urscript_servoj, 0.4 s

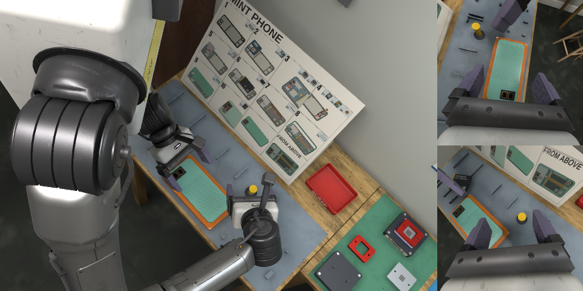R joints 5 33 -41 100 -103 62 -77, 315 -94 89, -14 76 -63, 98 19 0, 78. L joints -26 11 -55 110 143 42 30, 172 -65 88, 60 -44 -67, -59 -80 0, 90. Torso joints 541. Base. Camera 176 -403 1054, 5 40 -92, 98 13 11
servoj([0.0786, 0.5768, -0.7241, 1.7510, -1.7929, 1.0762, -1.3431]) # right
rq_move(43) # right
servoj([-0.4519, 0.1985, -0.9678, 1.9245, 2.4940, 0.7324, 0.5203]) # left
rq_move(11) # left
set_torso([0.541])
set_base([0.000, 0.000, 0.0000])

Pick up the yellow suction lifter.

servoj([0.1735, 0.4748, -0.7884, 1.5921, -1.7895, 1.1265, -1.4324]) # right
servoj([-0.3151, 0.1424, -0.9808, 1.7655, 2.6016, 0.7108, 0.4882]) # left
